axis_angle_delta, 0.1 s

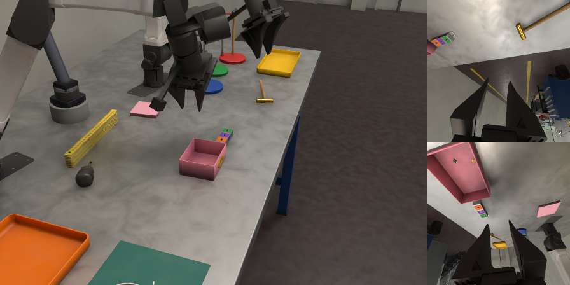R 375 21 920, -9 47 -88, -98 -19 0, 40. L 420 310 972, 53 -13 -84, 29 96 3, 40. Camera 839 -708 1340, -41 75 -51, 87 49 2

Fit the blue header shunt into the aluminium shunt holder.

right position: -0.1 -0.1 0.1; rotation: 0.65 -0.76 0.06 0.1
left position: 0.0 0.0 0.0; rotation: -0.34 0.91 -0.25 0.1
